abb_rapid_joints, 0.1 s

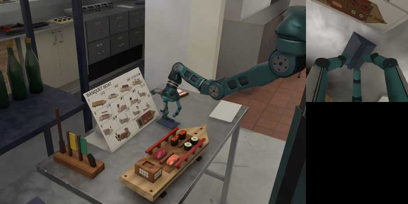R joints 52 46 53 41 -103 89, 456 -370 64, 0 0 -100, -68 -73 0, 35, tips 0 -26 153, 22 13 153, -22 13 152. Torso joints 663. Base. Camera 607 962 831, -4 -89 -46, -100 4 2
MoveAbsJ [52.1,46.2,53.1,40.6,-103.2,89.0], vmax, fine, tool0;
g_MoveTo 35.2;
Set_thumb [0.0,-25.9,152.6];
Set_index [22.4,13.0,152.5];
Set_middle [-22.4,12.9,152.3];
Set_torso [663.0];
Set_base [0.0,0.0,0.0];

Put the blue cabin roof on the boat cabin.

MoveAbsJ [52.2,46.2,50.1,40.1,-100.8,86.9], vmax, fine, tool0;
g_MoveTo 35.6;
Set_thumb [0.0,-26.1,152.7];
Set_index [22.5,13.5,152.6];
Set_middle [-22.6,13.2,152.4];
Set_base [-0.1,0.0,0.0];
